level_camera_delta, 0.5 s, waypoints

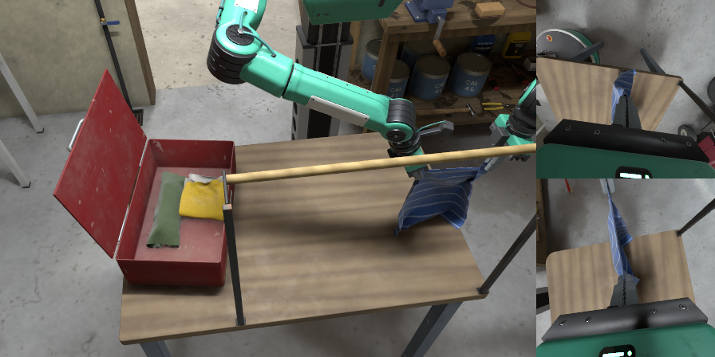R 362 873 743, 43 90 6, 14 0 -99, 2. L 549 875 772, -20 98 -3, 10 -1 -99, 2. Base. Camera 1091, 0 77 64, 100 0 0

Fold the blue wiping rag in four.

R488538541500500500501 L490537545500500500501 B500500500
